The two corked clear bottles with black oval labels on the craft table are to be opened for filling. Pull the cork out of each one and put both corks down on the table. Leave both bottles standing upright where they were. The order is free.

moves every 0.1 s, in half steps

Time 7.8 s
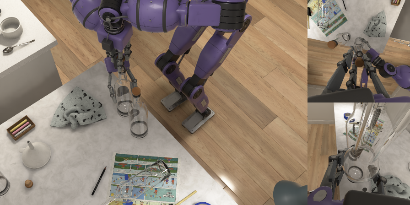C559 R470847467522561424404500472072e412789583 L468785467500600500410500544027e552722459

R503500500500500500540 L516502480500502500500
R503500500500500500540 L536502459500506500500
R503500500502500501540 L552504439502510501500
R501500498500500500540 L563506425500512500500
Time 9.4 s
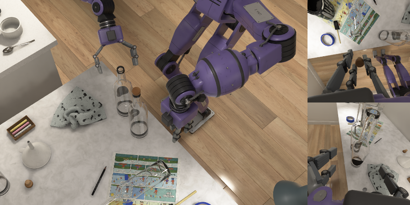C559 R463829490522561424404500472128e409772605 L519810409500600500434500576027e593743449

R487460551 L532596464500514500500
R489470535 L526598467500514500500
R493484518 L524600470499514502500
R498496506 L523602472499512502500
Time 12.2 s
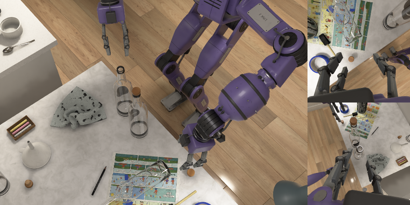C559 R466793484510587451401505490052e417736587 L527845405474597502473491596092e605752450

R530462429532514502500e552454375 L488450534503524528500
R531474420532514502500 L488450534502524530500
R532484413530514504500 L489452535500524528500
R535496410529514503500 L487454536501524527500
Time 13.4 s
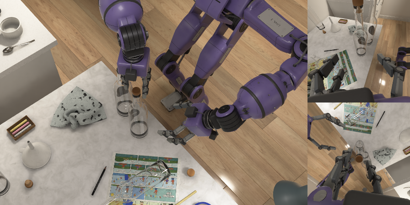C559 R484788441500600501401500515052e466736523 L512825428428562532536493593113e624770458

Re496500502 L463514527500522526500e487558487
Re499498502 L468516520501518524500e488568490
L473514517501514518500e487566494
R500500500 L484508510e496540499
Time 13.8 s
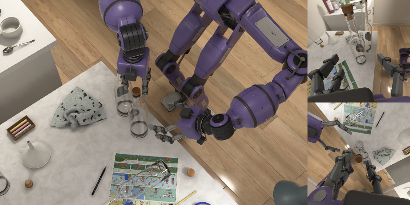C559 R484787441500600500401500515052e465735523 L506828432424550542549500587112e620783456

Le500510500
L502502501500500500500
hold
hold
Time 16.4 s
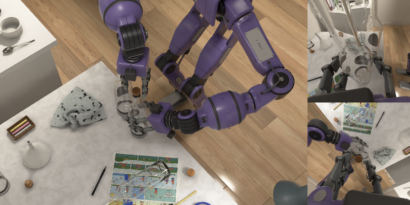C559 R483788441500600500401500515052e465735523 L481844446424550542548500588074e606800450

L500500500500500500460
L500500500500500500490
L500500500500500500490
L500500500501500498490
hold
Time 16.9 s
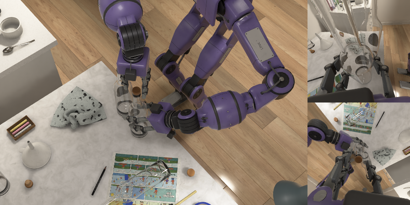C559 R483788441500600500401500515052e465735523 L481844446424550542548501587072e606800450

hold
hold
hold
R499514502500500500492
R499528502
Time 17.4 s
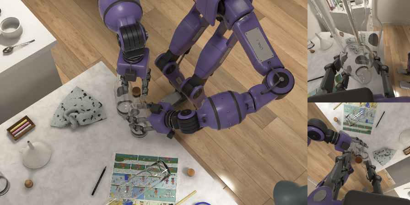C559 R483790442500600500401500515052e465736523 L481844446424550542548501587072e606800450

R496534502
R497534500
R499532502
R499528502
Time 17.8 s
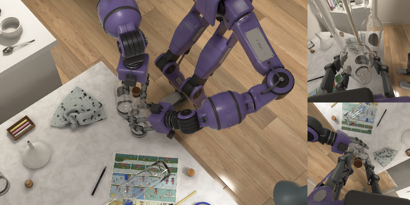C559 R483796442500600500401500515044e462739523 L481844446424550542548501587072e606800450

R497516500
hold
hold
R500500500500500500460
R500500500500500500460
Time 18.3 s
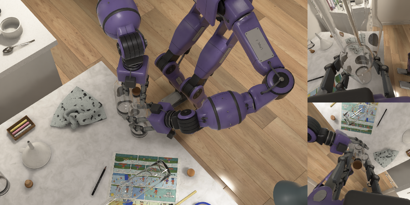C559 R483798442500600500401500515044e461740523 L481844446424550542548501587072e606800450

R500500500500500500460
R500500500500500500460
R500500500500500500470
hold
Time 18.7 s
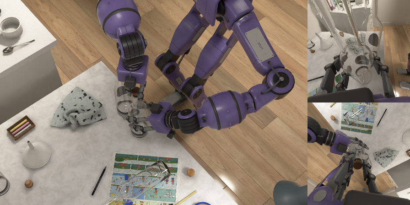C559 R483798442500600500401500515027e461740523 L481844446424550541548500588072e606800450

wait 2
R500496500 L500504500
R500490500 L500508500
R502482501 L501510498
R502472501 L503512500
R500458503
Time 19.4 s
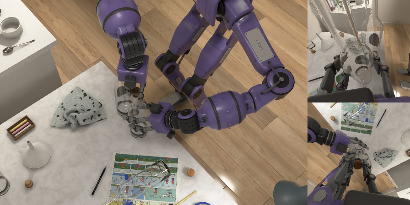C559 R483798442500600499401500515027e461739524 L481844446424550541548502588072e606800450

R500446503 L503514503
R500438500 L503514503
R501460498 L500502503
R498472499 L499500502
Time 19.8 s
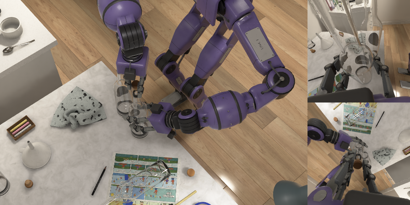C559 R483787442500600500401500515027e464735524 L481844446424550541548501588072e606800450

hold
hold
R500500500
L499500502
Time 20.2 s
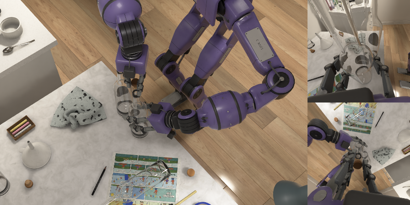C559 R483785442500600500401500515027e465735524 L481844446424550541548501588072e606800450

hold
R493502512 L499500502503500500540
R480502530 L499500502503500500540
R464504553 L499500502503500500540
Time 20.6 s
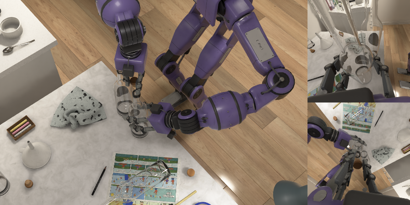C559 R481786445500600500401500515027e461734526 L481844446424550541548501588072e606800450

R454504573e419478565 L499500502503500500540
R446506585e417478577 L499500502503500500540
R443508590 L499500502500500500540
R443514590 L500500500500500500538
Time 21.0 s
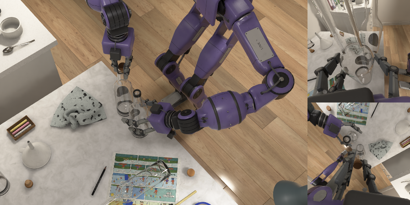C559 R469787462500600499401500515027e442730543 L481844446424550542548500588109e606800450

R444518588
R446530585e441504579 L509494495
R447542581 L526484487
R452556575 L546470475e532464508
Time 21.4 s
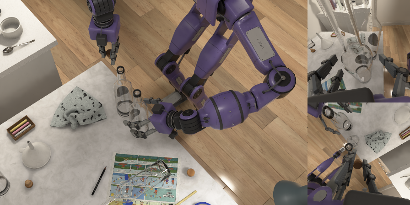C559 R457794481500600499401500515027e428731561 L484842445424550542548500588125e608799451

R457568568 L563460464e540456512
R462578559 L574452457e543458517
R468586549 L577448456e540468520
R476594540 L570454461e532478518
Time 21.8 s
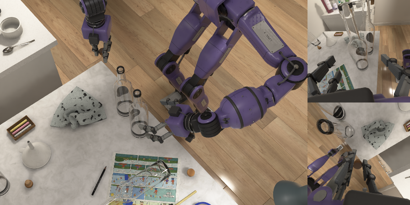C559 R450808493500600500401500515027e420738573 L497834437424550541548500588128e617790454

R480598530 L555464470e524484515
R482602529 L535478479e512492507
R483602527 L515490491e502498501
R483600525 Le498500499
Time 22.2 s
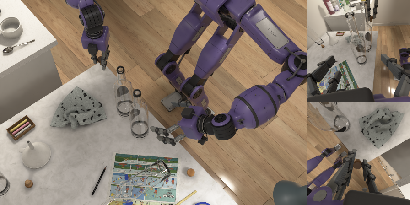C559 R445833501500600500401500515027e415748576 L507827432424550542548500588128e621787457

R484600523
R488602521
R490600515e493550497
R494594511e497544487
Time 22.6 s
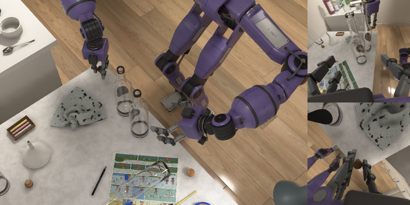C559 R442856505501600500401501515027e413760577 L507827432424550542548500588128e621787457

R496578505
R499558502
R500540500
R500522500499500502525
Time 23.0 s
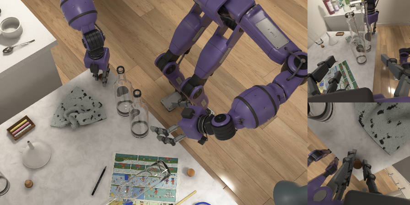C559 R441869506500600500401500515027e413767574 L507827432424550542548500588128e621787457

R500508500
R500504500500500500500
hold
hold
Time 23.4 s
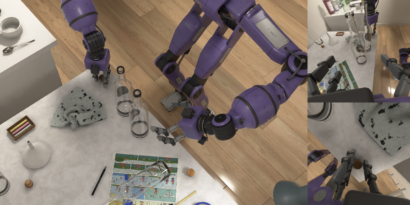C559 R441871506500600500401500515039e413768574 L507827432424550542548500588128e621787457

hold
hold
hold
hold
hold
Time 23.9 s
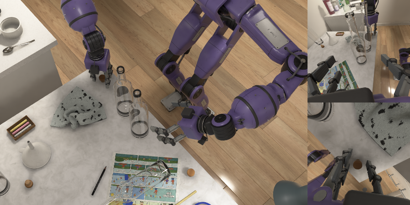C559 R441870506500600500401500515052e413768574 L507827432424550542548500588128e621787457

hold
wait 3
R500476500
R500448500500500500538
R500424500
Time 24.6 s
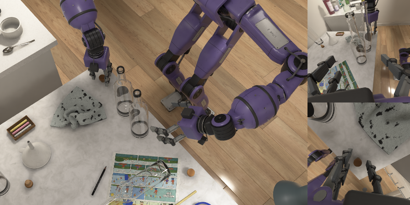C559 R441865506500600500401500515052e412765575 L507827432424550542548500588128e621787457

R502412501e502446517
R500406500e505442519
R500408500e505448519
R500422500
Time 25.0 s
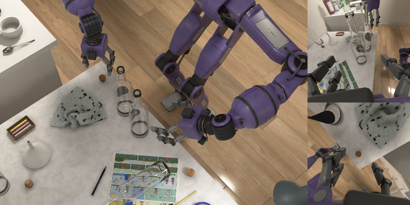C559 R441845506500600499401500515090e413753580 L507827432424550542548500588128e621787457

R500440500
R500468500
hold
hold
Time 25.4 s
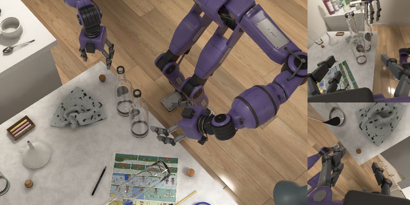C559 R441837506500600500401500515090e414750582 L507827432424550542548500588128e621787457

hold
R500500500
hold
hold
